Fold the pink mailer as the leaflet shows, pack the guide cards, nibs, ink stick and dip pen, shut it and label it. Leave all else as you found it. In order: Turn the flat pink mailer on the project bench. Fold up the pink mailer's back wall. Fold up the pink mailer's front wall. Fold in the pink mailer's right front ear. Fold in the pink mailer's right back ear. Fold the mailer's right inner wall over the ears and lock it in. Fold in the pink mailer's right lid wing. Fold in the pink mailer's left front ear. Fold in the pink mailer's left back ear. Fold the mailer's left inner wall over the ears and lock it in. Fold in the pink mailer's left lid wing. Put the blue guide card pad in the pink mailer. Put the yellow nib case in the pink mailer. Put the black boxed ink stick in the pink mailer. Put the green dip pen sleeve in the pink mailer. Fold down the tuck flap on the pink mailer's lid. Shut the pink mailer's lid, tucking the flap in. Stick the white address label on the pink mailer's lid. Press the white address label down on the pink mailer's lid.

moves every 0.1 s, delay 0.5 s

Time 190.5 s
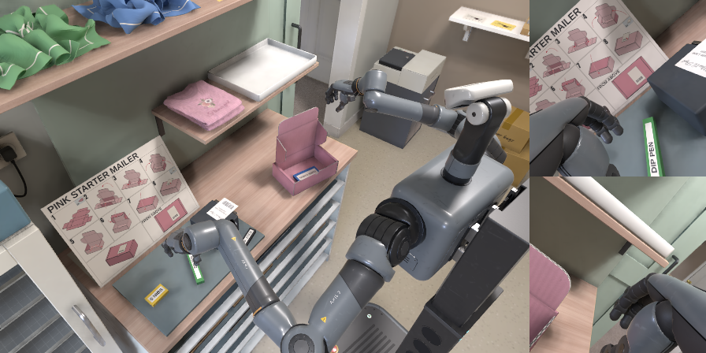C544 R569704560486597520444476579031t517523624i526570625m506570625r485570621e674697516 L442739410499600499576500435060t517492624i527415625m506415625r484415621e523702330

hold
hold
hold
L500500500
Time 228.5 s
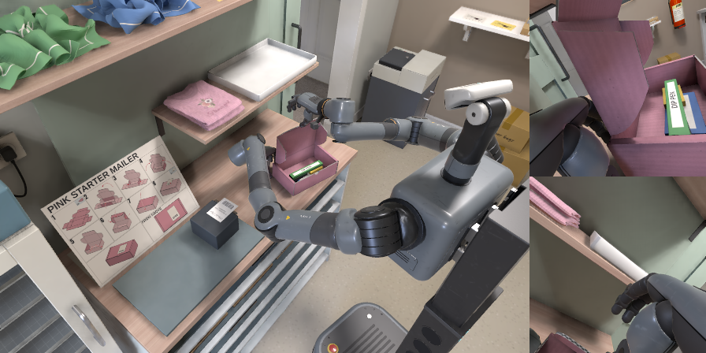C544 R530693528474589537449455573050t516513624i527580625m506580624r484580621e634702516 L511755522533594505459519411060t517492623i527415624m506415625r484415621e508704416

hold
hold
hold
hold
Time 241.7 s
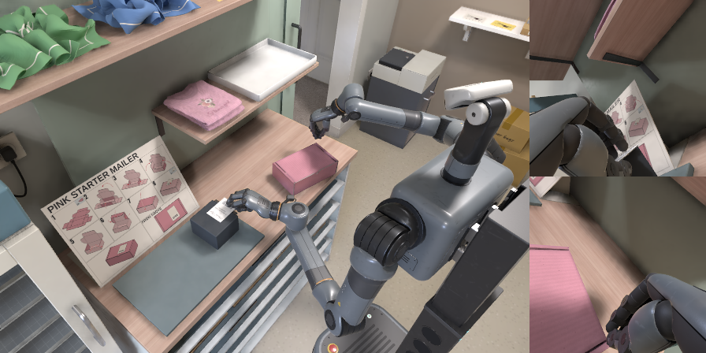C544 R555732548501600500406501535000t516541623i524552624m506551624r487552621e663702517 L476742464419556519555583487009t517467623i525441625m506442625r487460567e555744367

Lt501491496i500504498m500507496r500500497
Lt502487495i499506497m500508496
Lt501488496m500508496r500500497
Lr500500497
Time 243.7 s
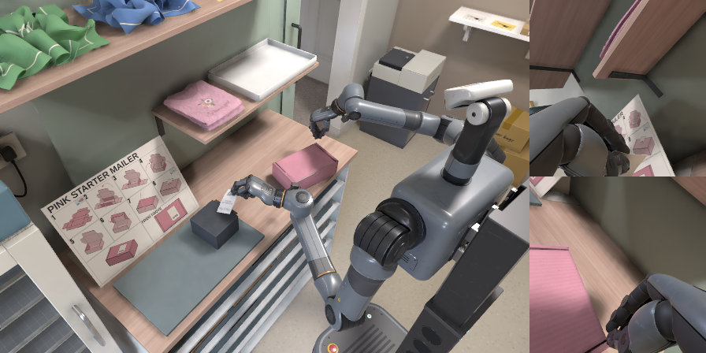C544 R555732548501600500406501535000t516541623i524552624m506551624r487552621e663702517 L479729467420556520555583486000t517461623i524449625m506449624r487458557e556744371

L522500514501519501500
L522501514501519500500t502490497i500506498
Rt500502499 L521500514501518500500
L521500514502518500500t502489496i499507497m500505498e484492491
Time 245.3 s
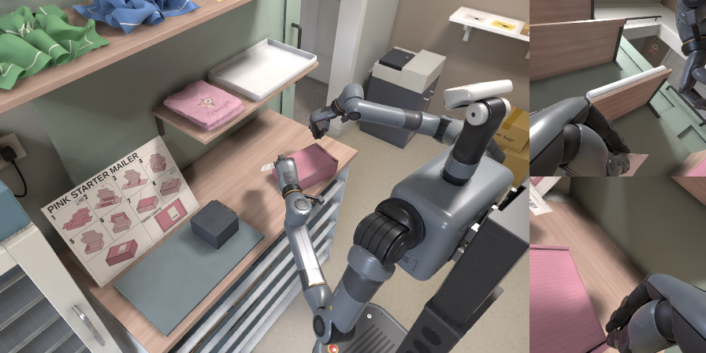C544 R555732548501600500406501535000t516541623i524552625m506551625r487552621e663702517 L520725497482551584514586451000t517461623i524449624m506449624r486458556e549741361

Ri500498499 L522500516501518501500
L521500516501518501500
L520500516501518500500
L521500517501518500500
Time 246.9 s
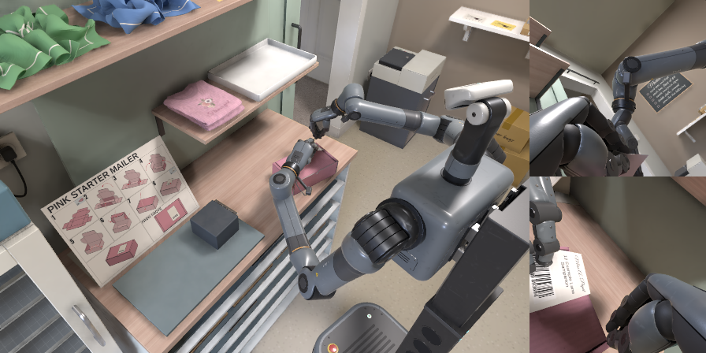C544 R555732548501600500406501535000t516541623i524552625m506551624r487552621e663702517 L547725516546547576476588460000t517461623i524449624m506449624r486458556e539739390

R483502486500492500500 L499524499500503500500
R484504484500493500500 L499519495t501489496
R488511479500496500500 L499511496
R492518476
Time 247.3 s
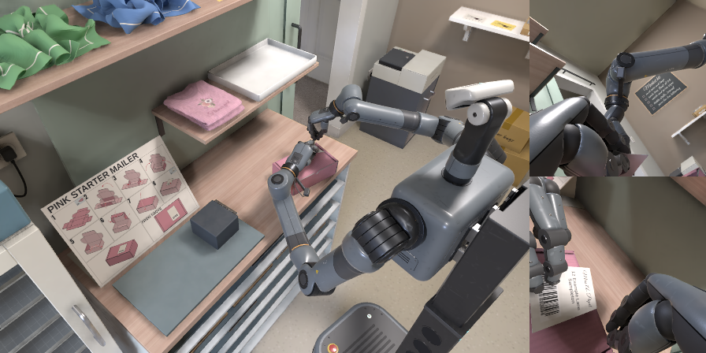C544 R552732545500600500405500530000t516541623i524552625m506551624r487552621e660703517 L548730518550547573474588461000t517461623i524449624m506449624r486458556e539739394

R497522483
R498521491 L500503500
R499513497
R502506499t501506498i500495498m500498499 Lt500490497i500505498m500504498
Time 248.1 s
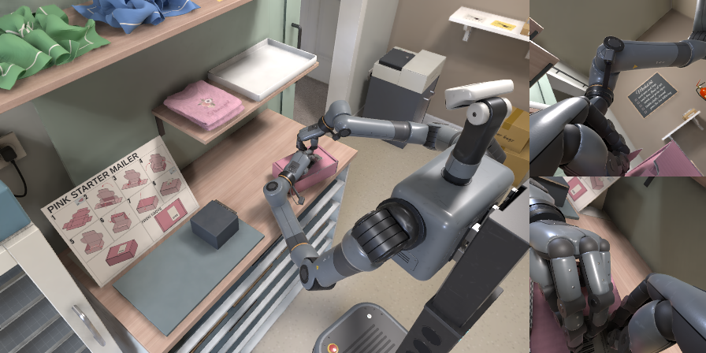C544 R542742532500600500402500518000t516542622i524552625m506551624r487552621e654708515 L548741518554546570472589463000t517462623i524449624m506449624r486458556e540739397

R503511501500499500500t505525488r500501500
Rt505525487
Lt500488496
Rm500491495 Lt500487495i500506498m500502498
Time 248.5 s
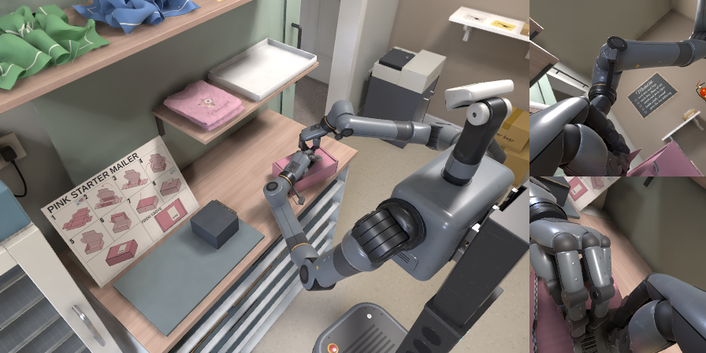C544 R546741532500600500402500518000t516544622i524551624m506550624r487551621e657707515 L548741518554546570472589464000t516462623i524449624m506449625r486458556e540739397

Lt500489496i500505498
R502508501 L499501500t500497499i500502499m500501500
L500499500t500501501i500499500m500500501
R502507501t505521490i499484493m500492496 L500497501t500502500m500499500
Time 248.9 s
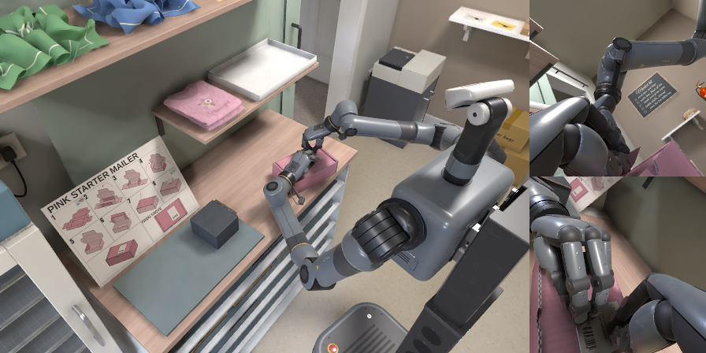C544 R548742533499600500401499517000t515546622i524551625m506551625r487551621e659708514 L548741518554546570471589463000t517463624i524449625m506450624r486458556e540739397

Rt503513493i499490495m500495497 L501495502t500501500i500498500m500497500
R502505502t502505497i500495498m500498499 L501494502t501501499i500497500m500496500
Rt501498500i500499500m500500501 L502494502t501502499i501492500m500492500r500501502
R502504501t501498500i500500501m500501501 Lt502507498i501487500m500486500r500501505
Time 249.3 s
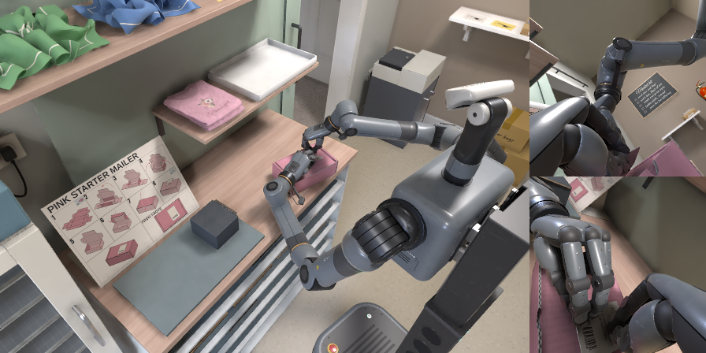C544 R548742533499600500401499517000t515546622i524551625m506551625r487551621e660708514 L548741518554546570471589463000t517463623i524448625m506450624r486458556e540739397

Lt503506498m500487500r500503506
Rt500500499 Lt503504498r500502506
Li500497500r500501505
L499500499r500499504
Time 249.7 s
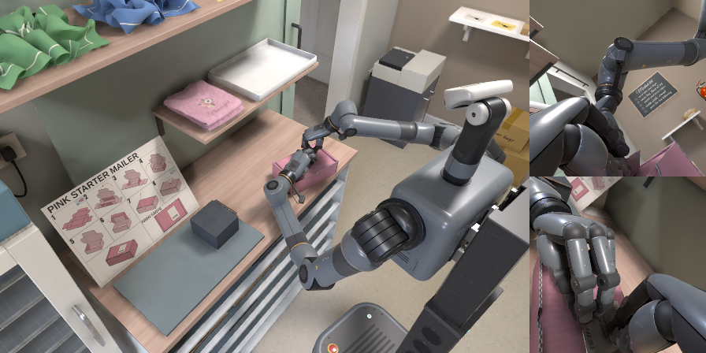C544 R548742533499600500401499517000t515544622i524551624m506551624r487551621e660708514 L548740519554547570472588463006t515470625i524446625m506448624r486458556e540739397

L498500496t500498500
Rm500500501 L498500493
Rt501501500 L497499491t500497500r500500501
Rm500501501 L496498490t500496500
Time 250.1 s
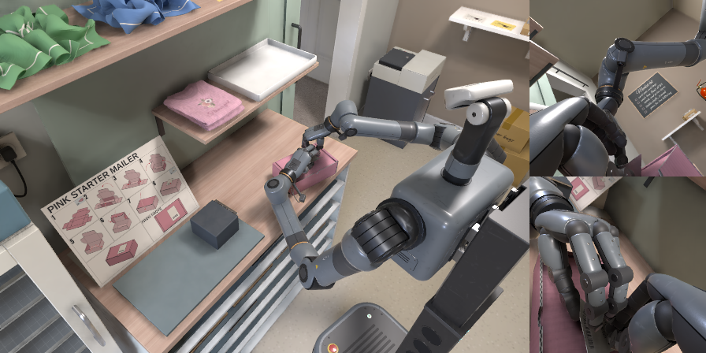C544 R548742533499600500401499517000t515541622i524551625m506551624r487551621e660708514 L549739519554547570472589463028t517479623i525434624m506434624r487460562e540739397

Ri500501500 L495498487
L495498486t501495500
L496498485t501495500
Rt502513496i500496498m500499500 L496498486t502494500
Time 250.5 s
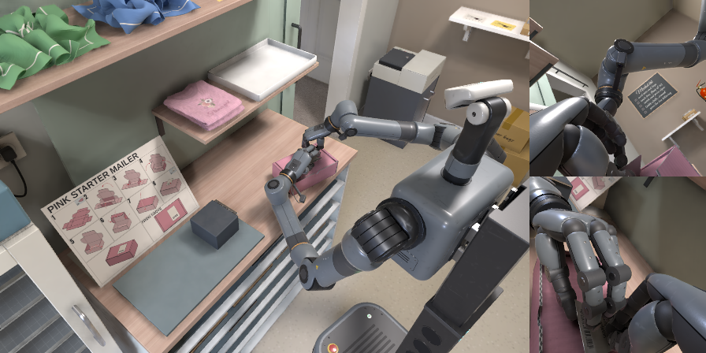C544 R548742533499600500401499517000t515540622i524551625m506550624r487551621e660708514 L549739518554546570472589463030t517479623i525433624m506433624r487459566e540739396

Rt504524490i499489494m500495497 L496500491
Rt505529486i499486492m500494496
Rt505528487
Lt500501500
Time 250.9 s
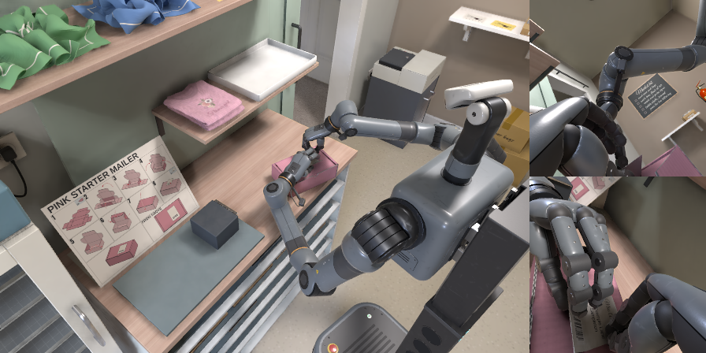C544 R548742533500600500401500517000t515539622i524549624m506549624r487551621e660708514 L548738514554546570472589463029t516479624i525433624m506433624r487460567e539739392

Rt506525488m500492496
Ri499484492m500491496 Lt499502500
L499501501
Lt499502500
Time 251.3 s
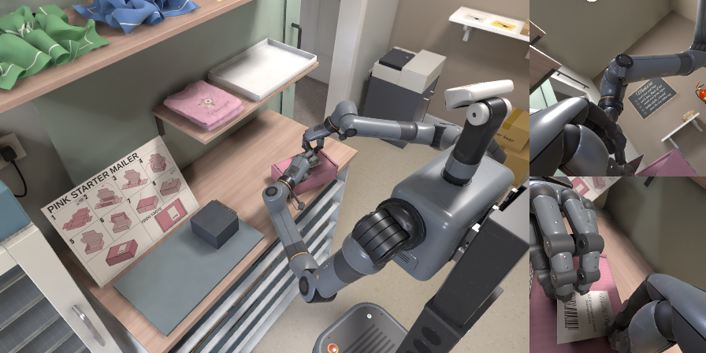C544 R548742533500600501401500517000t514542621i524548624m506550623r487551621e660708514 L547738509554546570472589463024t518473624i525433624m506433624r487460567e539740388

L499501501
Rt505521490i499486494m500492497
Rt504513494i499491496m500495498
Rt503506497i500496498m500497499 Lt499501499
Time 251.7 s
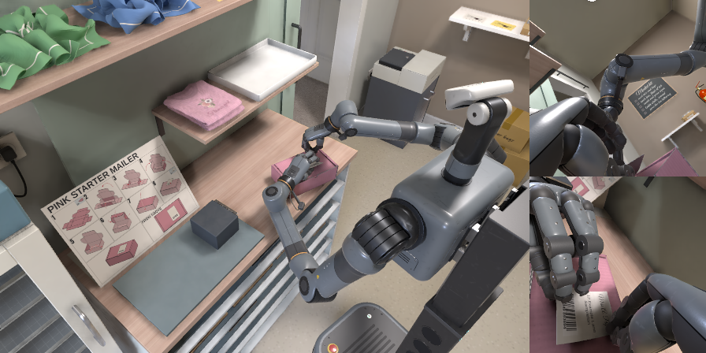C544 R548742533500600500401500517000t514546621i524550624m506552624r487551621e660708514 L547738509554547570472589463024t518474624i525433624m506433624r487460567e539740388

R500505502t501498500i500501500m500500501 L499500500
R500506502t501497500 L499500498
R501507502m500501501 L498500491t498502500
Ri500501501 L498499482
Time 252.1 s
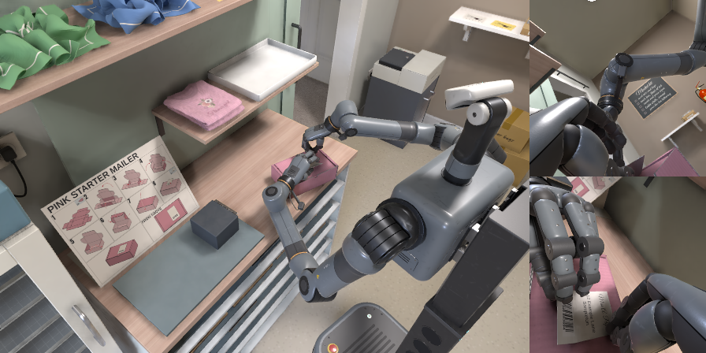C544 R548742533500600500401499517000t514545621i524550624m506552624r487551621e660708514 L547738510554547570472589463026t517476624i525433624m506433624r487460567e539740388

L498498481
Lt501499501
Lt501497501
L500501502t501496500
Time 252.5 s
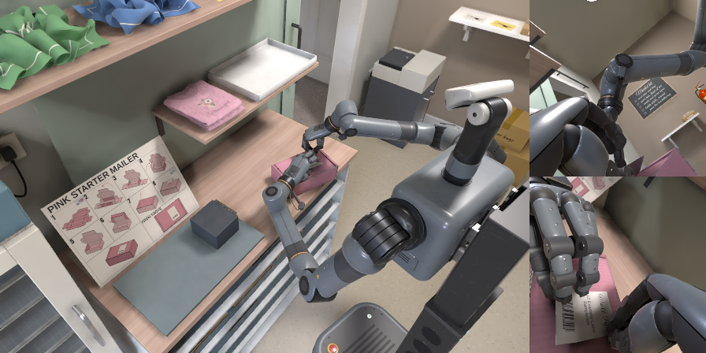C544 R548742533499600501401499517000t515542622i524551624m506551624r487551621e660708514 L547738509554546570472589463026t517476623i525433624m506433624r487460567e539740388

Lt501497500
R501507501m500501501
L499500501t501502500i500498500m500498500
R501500501 L499488493t500508500i501492500m500492500
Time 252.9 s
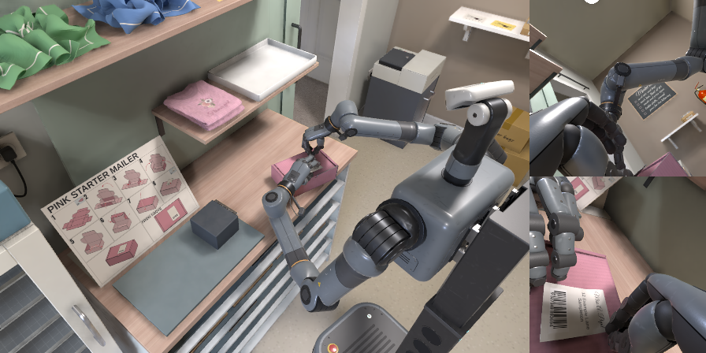C544 R548742533499600501401499517000t515540622i524550625m506551624r487551621e660708514 L546737503554546570472589463028t515477623i525433624m506433624r487460567e540740382

R501492500 L498474483t500513500i501487500m500487500
R497490490500503500500 L496467477t500515500i501485500m500485500
R494494476500506500500m500499500 L495466474
R495504478500505500500 L493466474500500500500e492494480
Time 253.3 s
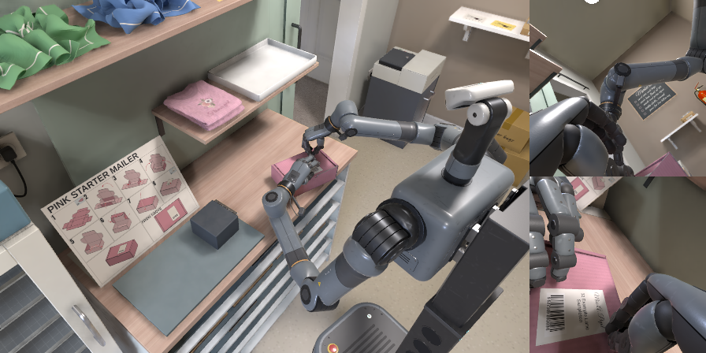C544 R548742533499600501401499517000t515540622i524550625m506551624r487551621e660708514 L546737503554547570472589463024t517474624i525433624m506433624r487460567e540740382

R498512490t500501500 L492468475e493494481
R500512499m500499499 L495479484
Rt500502500i500499499 L499493495
R501498501
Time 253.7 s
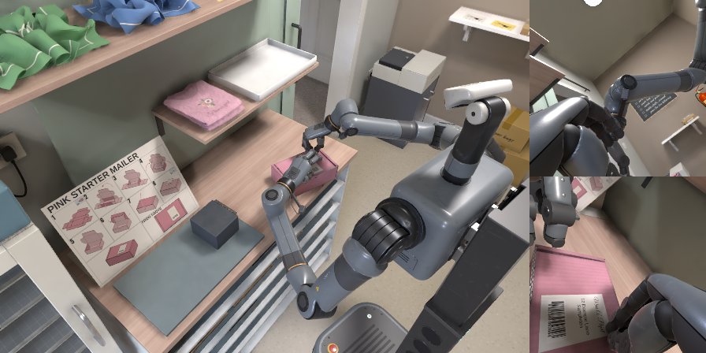C544 R548740530500600500402500520000t515540622i524552625m506552625r487551621e659708515 L545726496554547570472588463052t517488624i527418625m506418624r487460567e537739376

R500490501e499493505
R491489496
R481496489
R483506489i500498500
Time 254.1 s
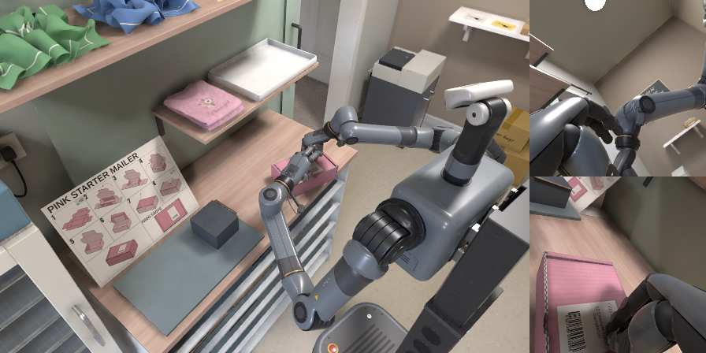C544 R546742525499600500403499523000t515540622i524551625m506550624r487551621e659710513 L543715487553547570472588462059t517491624i527415625m506415624r487460567e534737368

R493513495
R499511500500500500500
Rt500502500i500498499
R502498501m500499500
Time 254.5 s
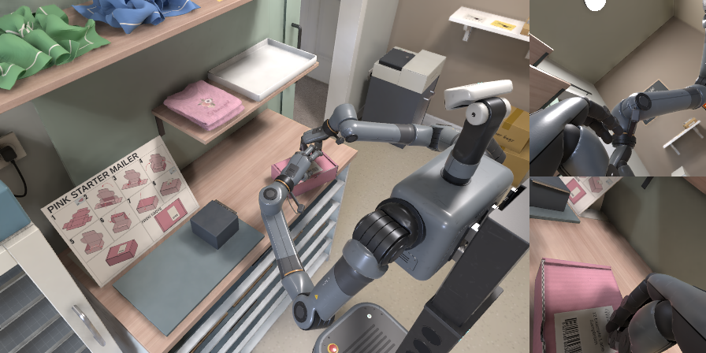C544 R544739524500600500403500523000t515541622i524552625m506551625r487551621e657709514 L543715487554547570472588462059t517491624i527415625m506415624r487460567e534737368

R502490500
R509490485
R520497466
R518506470
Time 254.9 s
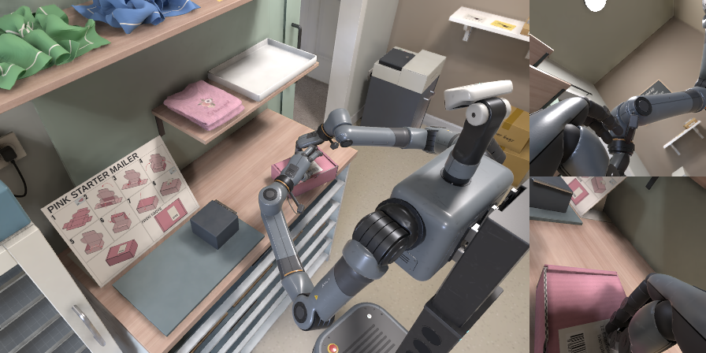C544 R541742522500600500403499523000t515541622i524551625m506551624r487551621e653711513 L543715487554547570472588463059t517491624i527415625m506415624r487460567e534737368

R508512487i500498499
R501512498
hold
R500497501i500498500
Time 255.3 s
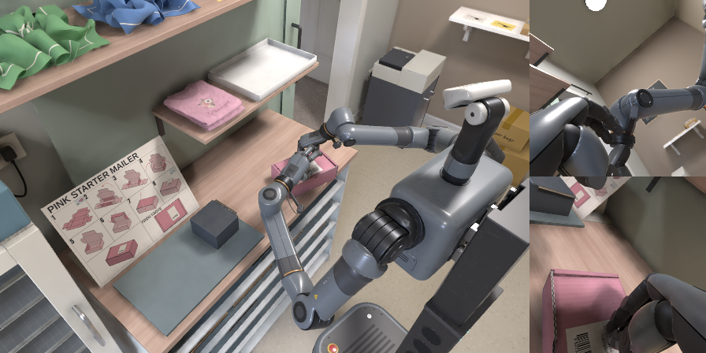C544 R544740518500600500403500523000t515541623i524552625m506551625r487552621e655710513 L543715487554547570472588462059t517491624i527415625m506415624r487460567e534737368

R501489502t501511496i499494498m500498499
R508489507t503521491i499487495m500494497
R518496511t505528486i499483491m500491495
R517506509
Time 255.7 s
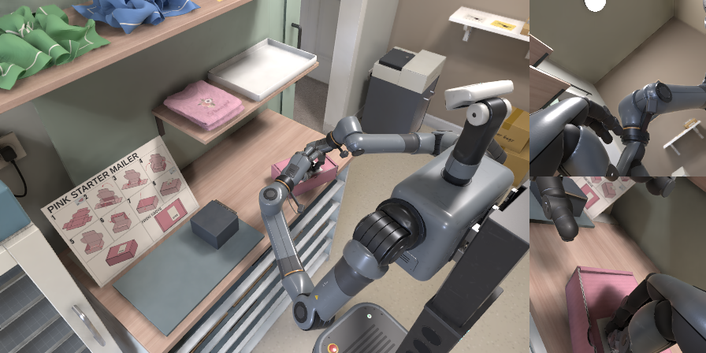C544 R547743512500600500403500523000t515541623i524551624m506550624r487552621e659713511 L543715487554547570472588463059t517491624i527415625m506415624r487460567e534737368

R508513504i499484492
R501510501t506525488m500491495
R499505500t505524488i499485493
Rt505519491i499488494m500494497
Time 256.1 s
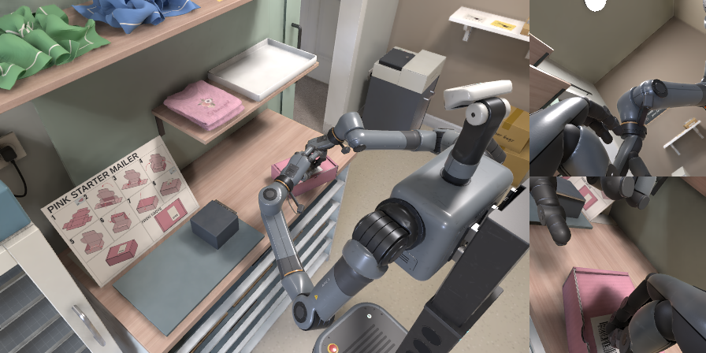C544 R550740514500600500403500523000t515544622i524550625m506551625r487552621e660712512 L543715487554547570472588463059t517491624i527415625m506415624r487460567e534737368

Rt504511495i499492497m500497499
R500502500t503505497i500496498m500499499
R499492500t502498499i500502500m500505501r500505501
R499479500t501482501i501516502m500520503r498518502
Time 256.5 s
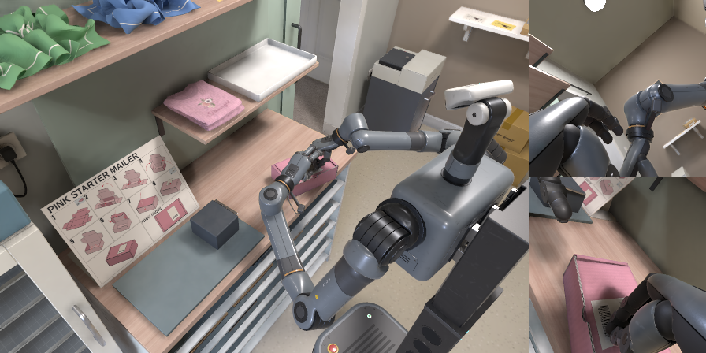C544 R553743516500600500403500523000t515545621i524550624m506551624r487552621e665712511 L543715487554547570472588463059t517491624i527415625m506415624r487460567e534737368

R501471505t500470502i503528503m500528502r497529501
R505471512t500469501i503528501m500527500r498522499
R510474523t500480500i502518498m500515498
R513478532t501491500i501508498r499506499
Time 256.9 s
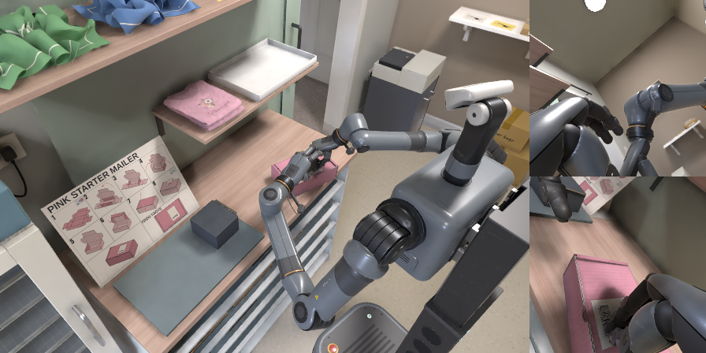C544 R553743516500600500403500523000t515543621i524551624m506551624r487552621e665712511 L543715487554547570472588463059t517491624i527415625m506415624r487460567e534737368

R515480537
R515480537t501500501i500501500
R510486525t500501500
Rt500501500i500499500
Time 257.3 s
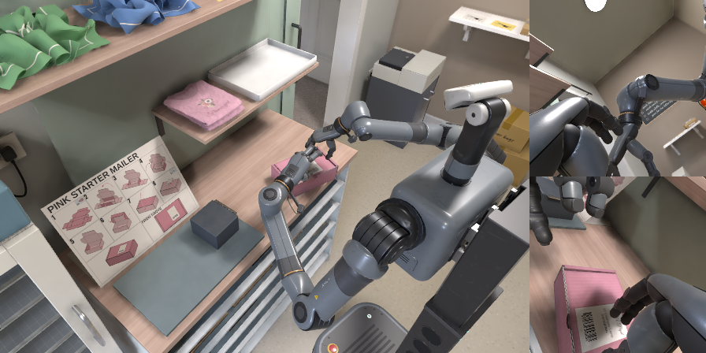C544 R554731519500600500403500523048t516515623i526579627m506580626r485578622e665707514 L543715487554547570472588463059t517491624i527415625m506415624r487460567e534737368

Rt500501500m500499499
Rm500499500
R500500500
hold
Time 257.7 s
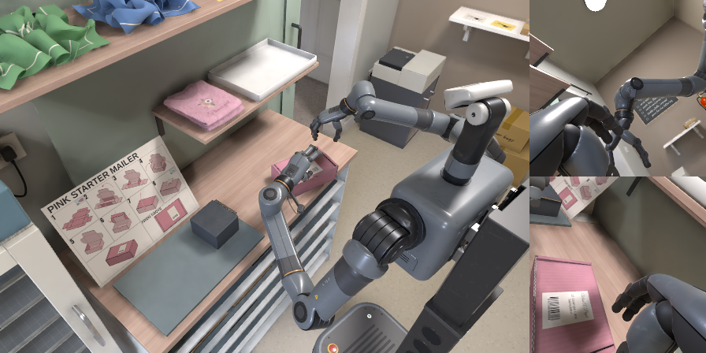C544 R560722535500600500403500523057t517510623i527584625m506583625r484583621e669701516 L543715487554547570472588463059t517491624i527415625m506415624r487460567e534737368

hold
L500499499
hold
hold
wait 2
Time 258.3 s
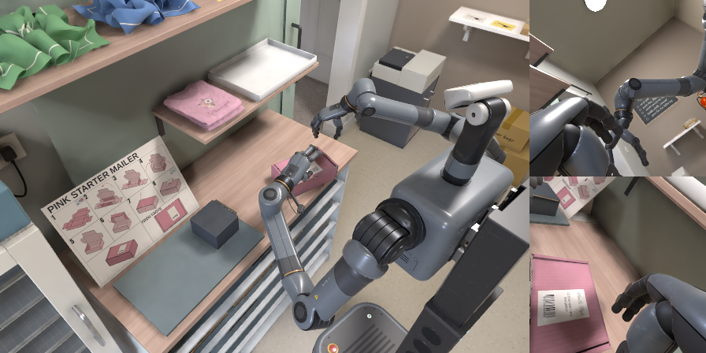C544 R560721536500600500403500523055t517511623i527583625m506582625r484583621e669700517 L543715487554547570472588463059t517491624i527415625m506415624r487460567e534737368

hold
hold
hold
hold
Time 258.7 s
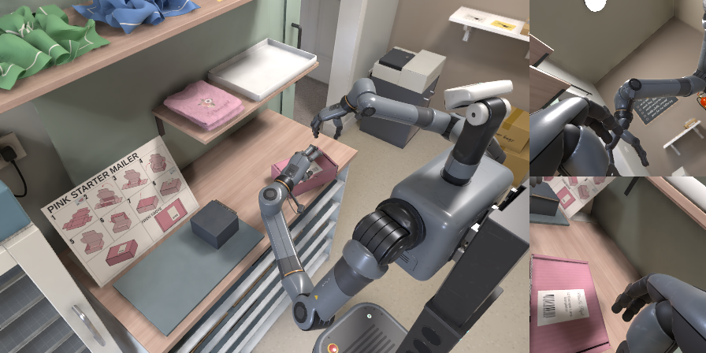C544 R560721536500600500403500523055t517511623i527583625m506582625r484583621e669700517 L543715487554547570472588463059t517491624i527415625m506415624r487460567e534737368

hold
hold
hold
hold
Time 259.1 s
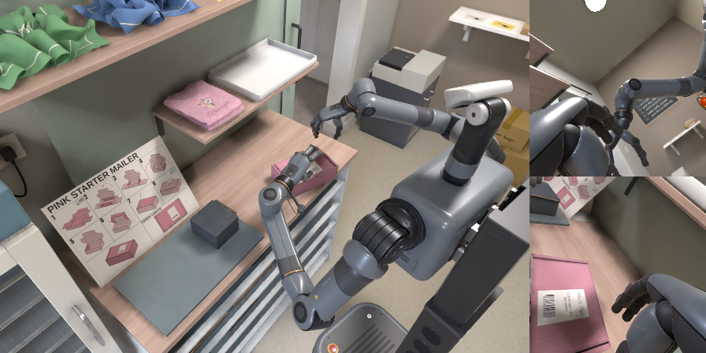C544 R560721536500600500403500523055t517511623i527583625m506582625r484583621e669700517 L543715487554547570472588463059t517491624i527415625m506415624r487460567e534737368

hold
hold
hold
hold
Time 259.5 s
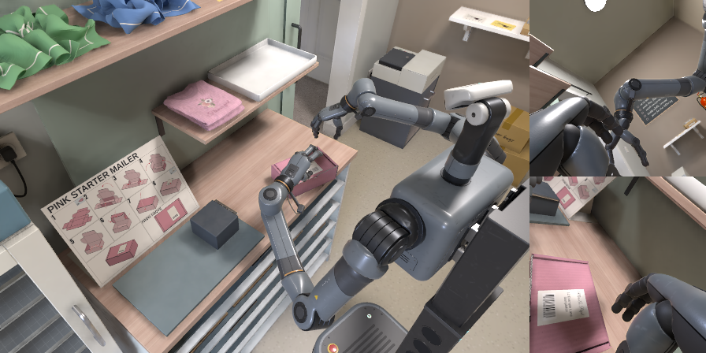C544 R560721536500600500403500523055t517511623i527583625m506582625r484583621e669700517 L543715487554547570472588463059t517491624i527415625m506415624r487460567e534737368

done
